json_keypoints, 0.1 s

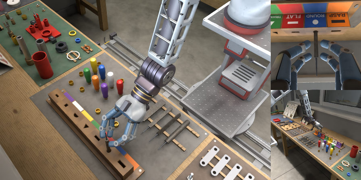R 898 -12 121, 76 0 -65, 0 100 0, 21, tips 18 -19 146, 18 19 146, -18 18 147, -18 -19 147. Camera 1086 286 786, -44 -45 -78, -72 69 0
{"arm": {"points": [806.4, -12.1, 198.5, 897.7, -32.5, 120.6, 897.7, 8.7, 120.7], "thumb": [18.4, -18.6, 146.3], "index": [18.4, 18.6, 146.3], "middle": [-18.4, 18.3, 146.6], "ring": [-18.4, -18.8, 146.6]}}

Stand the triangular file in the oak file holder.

{"arm": {"points": [796.8, -10.9, 208.5, 886.2, -31.7, 128.4, 886.2, 10.2, 128.5], "thumb": [18.4, -18.7, 146.3], "index": [18.4, 19.1, 146.5], "middle": [-18.4, 18.7, 146.7], "ring": [-18.4, -18.7, 146.7]}}
